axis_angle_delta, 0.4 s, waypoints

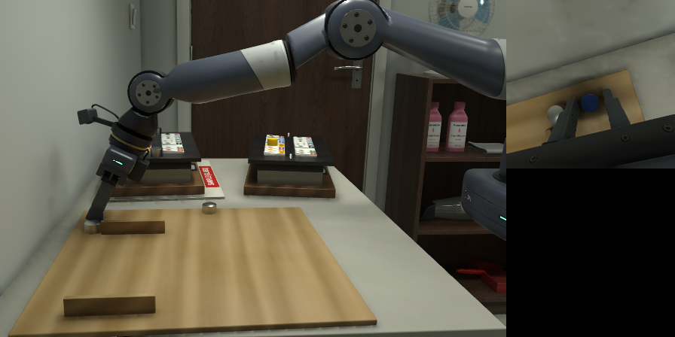R 834 -43 28, 43 1 -90, 0 -100 -1, 37. Base. Camera 664 823 308, -11 -97 -23, -99 10 2

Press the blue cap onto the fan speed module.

position: 0.0 0.0 -0.1; rotation: -0.40 -0.90 0.17 0.1; gripper: 1.2
base: 0.0 0.0 0.0
